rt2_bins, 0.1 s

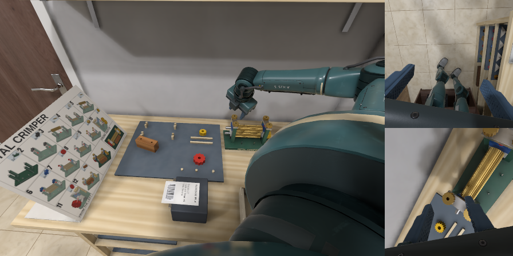R 412 -600 165, 27 -35 -90, -95 2 -30, 53. L 360 329 299, 0 0 -100, 49 -87 0, 110. Base. Head -42 41. Camera 92 -56 594, 56 -51 -66, -67 -74 0

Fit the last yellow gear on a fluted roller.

0 141 138 121 110 135 135 132 128 128 128 128 128 128 0 128 128 128 128 128
